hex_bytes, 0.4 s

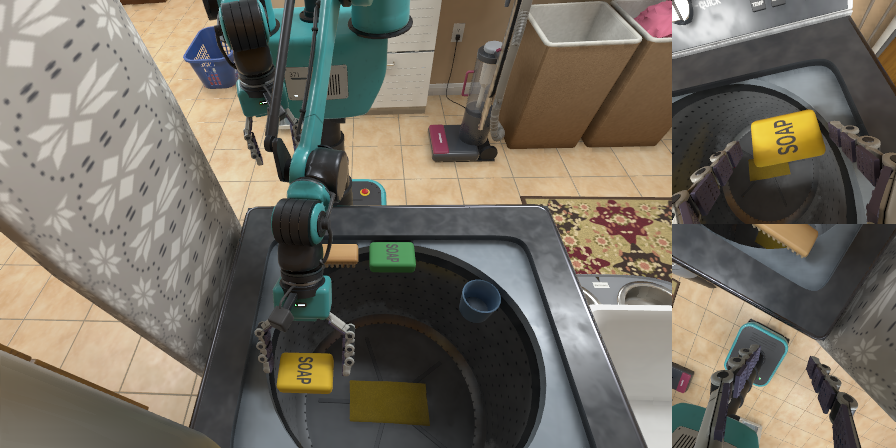R -159 491 583, 0 100 0, -97 0 -24, 70. L -91 607 171, -4 82 -58, -100 -1 5, 116. Camera 629, -6 79 61, 100 7 0

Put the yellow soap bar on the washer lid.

80080080080080080066080080080080080080054D
